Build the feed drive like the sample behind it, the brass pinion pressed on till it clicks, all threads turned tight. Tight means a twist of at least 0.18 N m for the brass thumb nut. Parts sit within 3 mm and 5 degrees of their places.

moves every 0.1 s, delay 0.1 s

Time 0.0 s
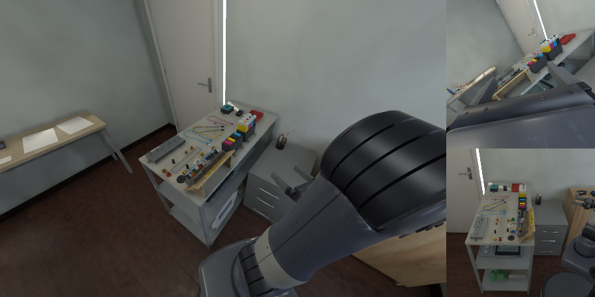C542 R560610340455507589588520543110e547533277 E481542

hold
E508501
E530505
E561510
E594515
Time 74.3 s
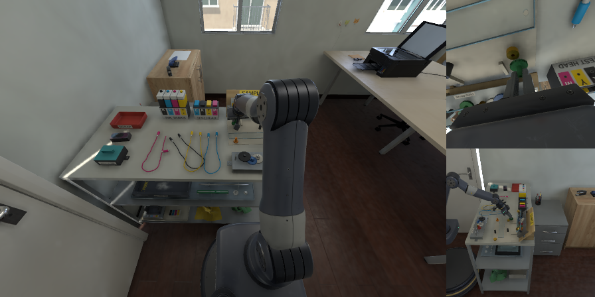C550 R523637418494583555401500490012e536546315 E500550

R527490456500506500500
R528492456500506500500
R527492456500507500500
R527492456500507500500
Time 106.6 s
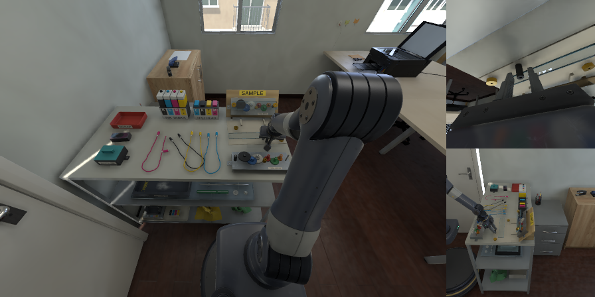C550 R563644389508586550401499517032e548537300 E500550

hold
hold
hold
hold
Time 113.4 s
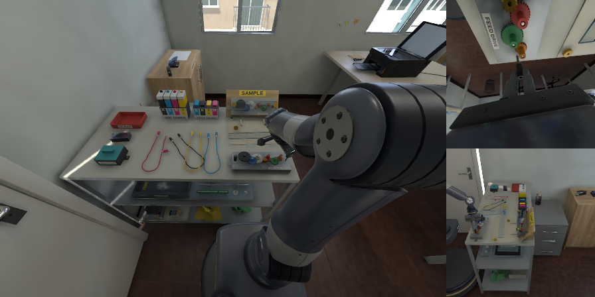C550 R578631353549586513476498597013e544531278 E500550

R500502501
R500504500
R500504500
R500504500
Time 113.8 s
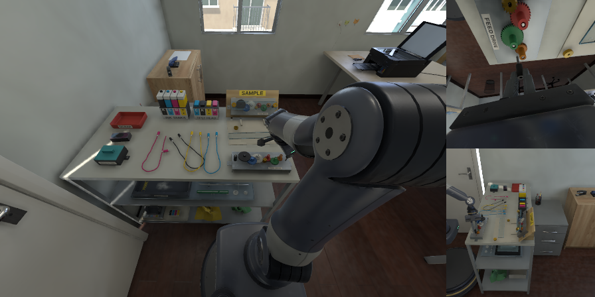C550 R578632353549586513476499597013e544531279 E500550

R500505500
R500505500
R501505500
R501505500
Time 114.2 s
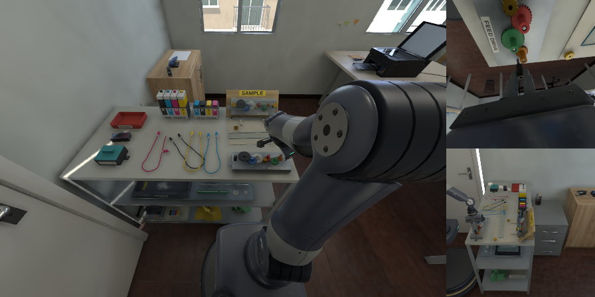C550 R578634353549586513476498597013e544531281 E500550

R500505500
R500504500
R500504500
R500505500
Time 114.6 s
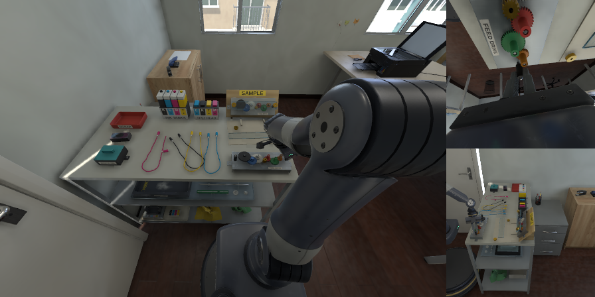C550 R578636353549586513476499597013e544531282 E500550

R500505500
R501505500
hold
hold
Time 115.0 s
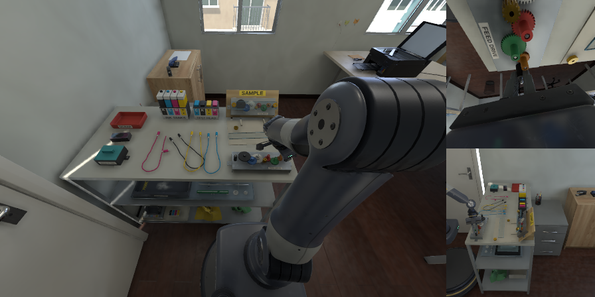C550 R578638353549586513476499597013e544532284 E500550

R500501500500500500510
hold
hold
hold
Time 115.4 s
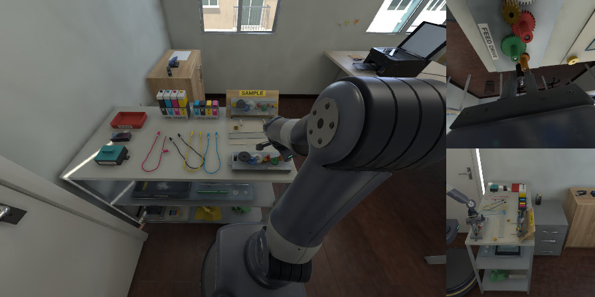C550 R578638353549586513476499597023e544532284 E500550

hold
hold
R500487499
R499475501500500500503
R494470507500501502500
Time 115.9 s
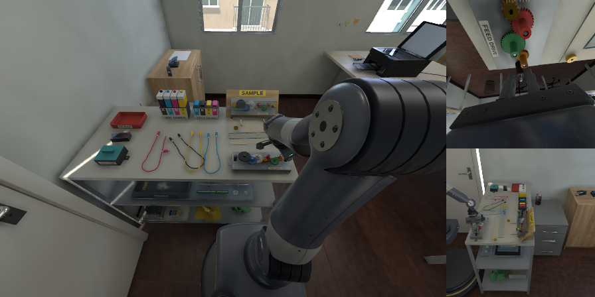C550 R578635353549586513476498597023e544531282 E500550

R487473515499502505506
R478487525499503508500
R471502533498504511506
R468509537498505512500
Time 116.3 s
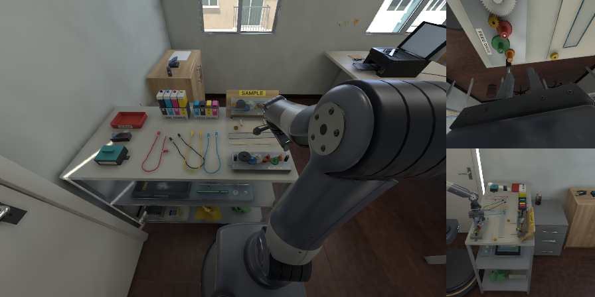C550 R571626361541590511480497598036e543531281 E500550

R468510537498505512506
R467509537499505512500
R467509537499505512506
R467509537499504513500
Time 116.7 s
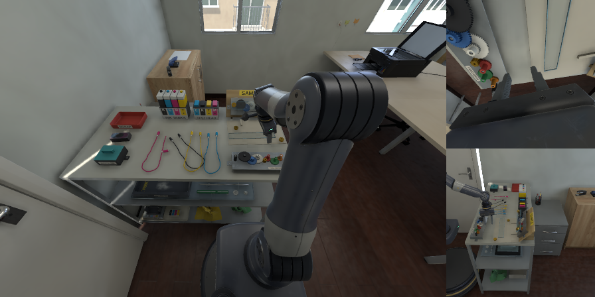C550 R556630378525597506488497599048e542536298 E500550

R468508537499504513506
R468508536499505512500
R470509534499504511500
R479511524499503508500
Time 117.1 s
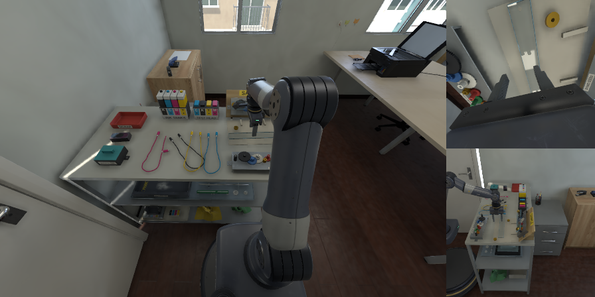C550 R542634394507600502495498600056e540545313 E500550

R488512513500502505500
R495508505500501503500
R499502501500500501503
hold
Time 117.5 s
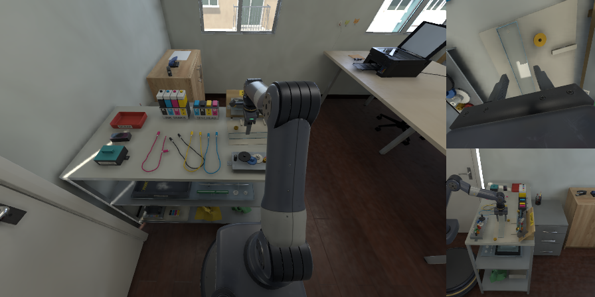C550 R537638400500600501497499600058e539551321 E500550

hold
hold
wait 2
R500507498
R500516498
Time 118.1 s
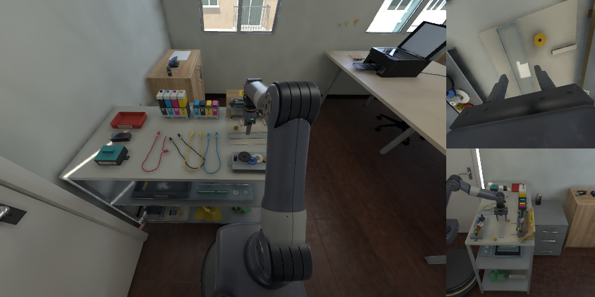C550 R537638400500600501497499600059e539551321 E500550

R500520499
R500519499
R501516499
R501511499501500500500
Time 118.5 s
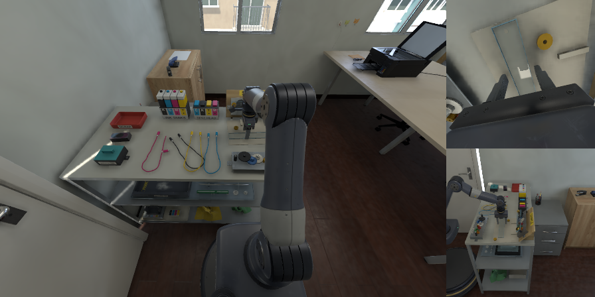C550 R536647399500600501497499600059e539553324 E500550

hold
hold
R500500499500500500460
R500500499500500500460
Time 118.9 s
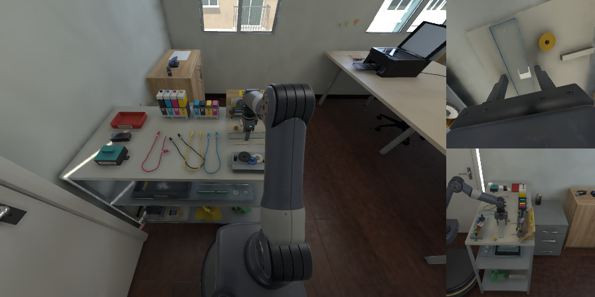C550 R537649400500600501497499600059e539553324 E500550

R500500500500500500460
R500500500500500500460
R500500499500500500490
R500500499500500500490
R501500499500500500490
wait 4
R501491493
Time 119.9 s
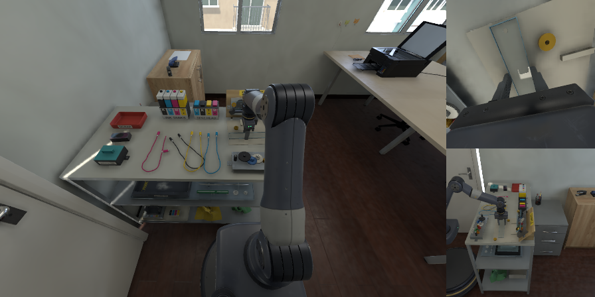C550 R537649400500600501497499600043e539553325 E500550

R501482484500501500500
R502476471
R503478460500501500500
R504479456500502500500
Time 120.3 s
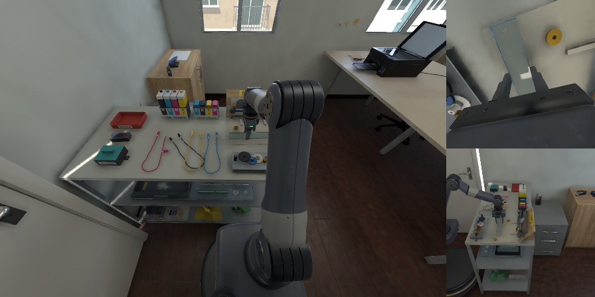C550 R537642390500600502498498600043e540544313 E500550

R504480455
R503480453500502501500
R503481455
R504481455499501500500
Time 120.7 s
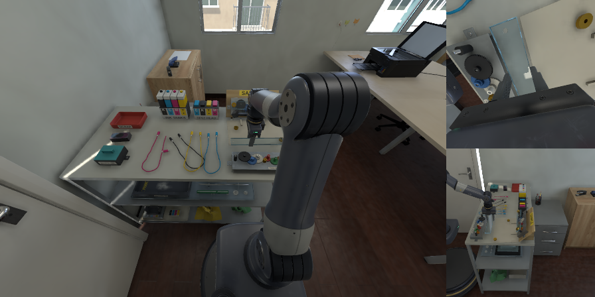C550 R538635373500600502501498600043e541537299 E500550

R504484458499501500500
R503492466
R502500477499501500500
R501502489
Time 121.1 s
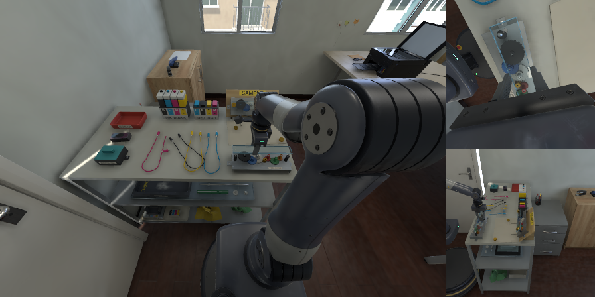C550 R539629356499600502502498600043e542531282 E500550

hold
hold
hold
hold
hold
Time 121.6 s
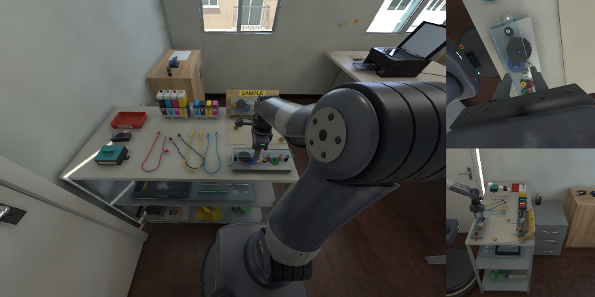C550 R540630353500600501503499600043e542531280 E500550

R501502500
R501504500
R500504500
R500503499
R501503499
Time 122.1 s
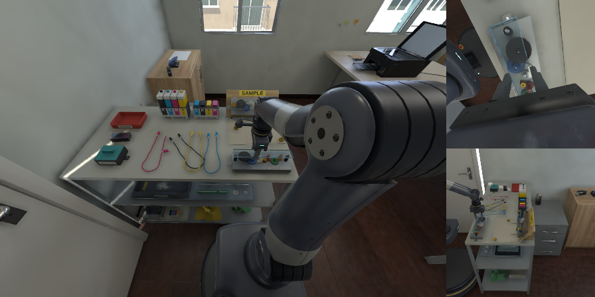C550 R540631353500600501503499600043e542531281 E500550

R501503500501500500500
R500503500
R500504500
R501504499
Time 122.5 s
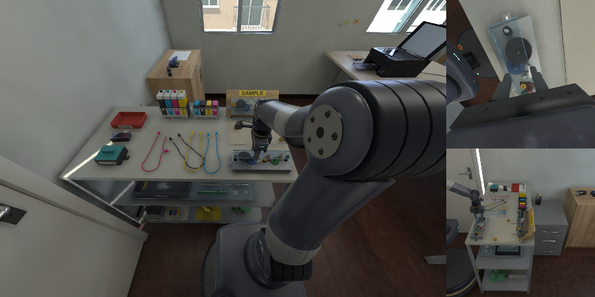C550 R540633353500600502503498600043e542531281 E500550

R501504499
R500504500
R500505500
hold
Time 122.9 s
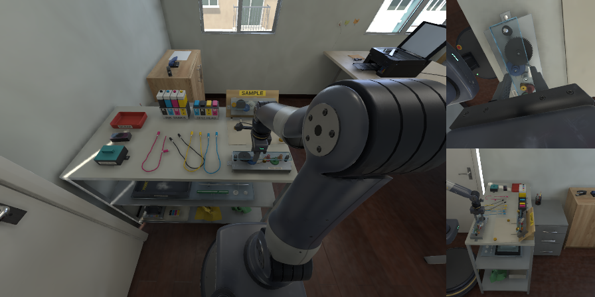C550 R540635353500600502503498600043e542531282 E500550

hold
hold
R500500500500500500510
R500500500500500500509
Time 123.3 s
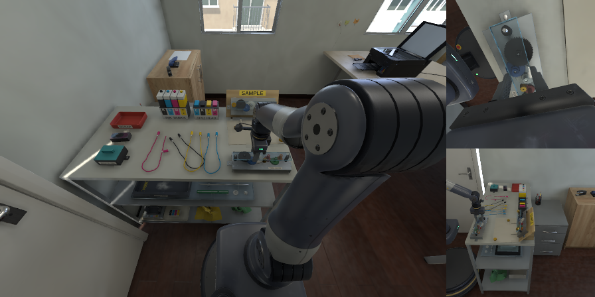C550 R540636353500600502503498600043e542531283 E500550

hold
R501500499
hold
hold
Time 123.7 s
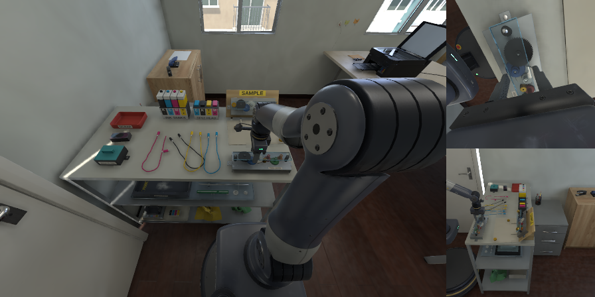C550 R540636353500600502503498600052e542531283 E500550

hold
R499491505500496500500
R497485512500492500500
R495488519500488500500
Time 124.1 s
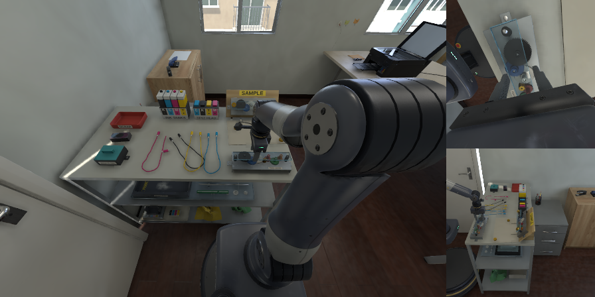C550 R539633355500600502499498600052e542531283 E500550

R494494524500484500497
R493498527500482500500
R493500527500482500500
R493501527500482500500
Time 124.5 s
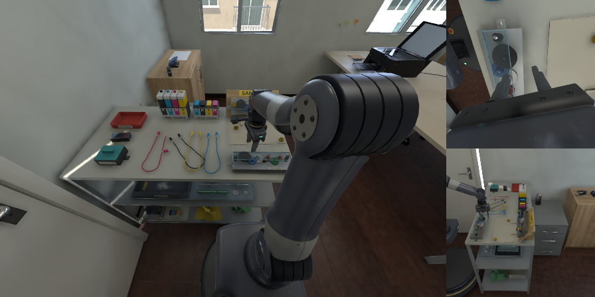C550 R536631365500600501475499597049e541533290 E500550

R493502527500482500500
R494503526500483500500
R494503526501483500500
R493502526501483501500
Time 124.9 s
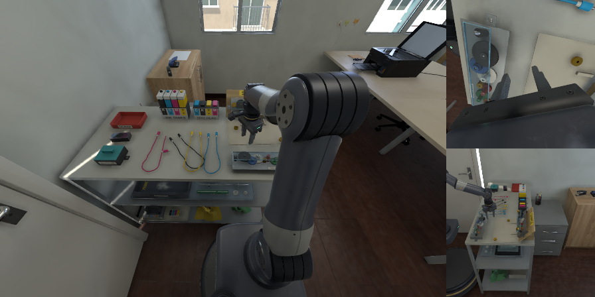C550 R533632378500600501447499585049e539539303 E500550

R493502527500482501497
R493502527500482500500
R493502526501483500500
R494502525501483500500
